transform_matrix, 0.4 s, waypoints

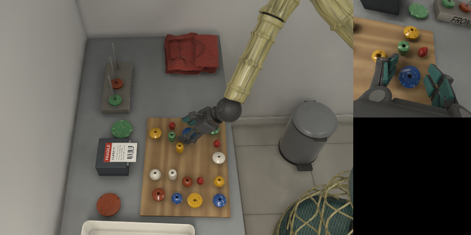R 787 -117 39, 61 -2 -79, -3 -100 0, 72. Base. Camera 688 596 1234, 10 -54 -84, -98 -18 -1
matrix: 0.791 -0.027 0.611 0.787 -0.019 -1.000 -0.019 -0.117 0.611 0.003 -0.791 0.039; gripper: 0.072
base: 0.000 0.000 0.000

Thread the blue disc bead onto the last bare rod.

matrix: 0.792 -0.023 0.610 0.787 -0.017 -1.000 -0.016 -0.117 0.611 0.003 -0.792 0.040; gripper: 0.047
